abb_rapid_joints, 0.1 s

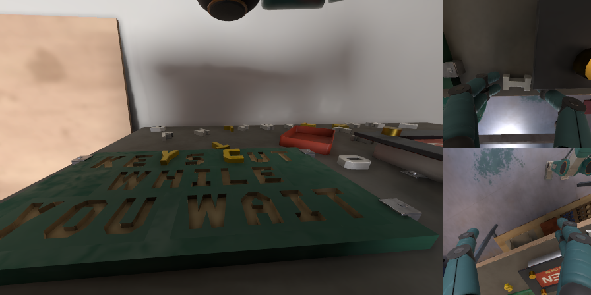R joints 110 137 -78 123 111 -92 -78, 287 -495 155, 0 -1 -100, 0 100 -1, 126, tips 0 -75 146, 12 74 147, -12 74 147. L joints 118 4 -75 74 -92 89 24, 383 -208 19, 0 -1 -100, 34 -94 1, 57, tips 0 38 146, 12 -36 147, -12 -36 147. Torso joints 388. Base. Camera 184 31 133, 88 32 -34, 34 -94 0
T_ROB_R: MoveAbsJ [109.9,136.8,-78.1,122.9,111.0,-92.1,-77.9], vmax, fine, tool0;
T_ROB_R: g_MoveTo 126.1;
T_ROB_R: Set_thumb [0.0,-74.9,145.6];
T_ROB_R: Set_index [11.5,73.7,146.7];
T_ROB_R: Set_middle [-11.5,73.7,146.7];
T_ROB_L: MoveAbsJ [118.5,4.1,-75.2,73.6,-91.7,88.5,24.3], vmax, fine, tool0;
T_ROB_L: g_MoveTo 56.8;
T_ROB_L: Set_thumb [0.0,37.5,145.8];
T_ROB_L: Set_index [11.5,-36.5,146.8];
T_ROB_L: Set_middle [-11.5,-36.2,146.6];
Set_torso [387.7];
Set_base [0.0,0.0,0.0];

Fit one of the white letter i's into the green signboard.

T_ROB_R: Set_index [11.5,73.6,146.8];
T_ROB_R: Set_middle [-11.5,73.6,146.8];
T_ROB_L: MoveAbsJ [118.5,4.2,-75.2,73.6,-91.7,88.6,24.3], vmax, fine, tool0;
T_ROB_L: g_MoveTo 47.4;
T_ROB_L: Set_thumb [0.0,33.3,145.8];
T_ROB_L: Set_index [11.5,-32.2,146.8];
T_ROB_L: Set_middle [-11.5,-32.0,146.6];
Set_base [0.1,-0.1,0.0];
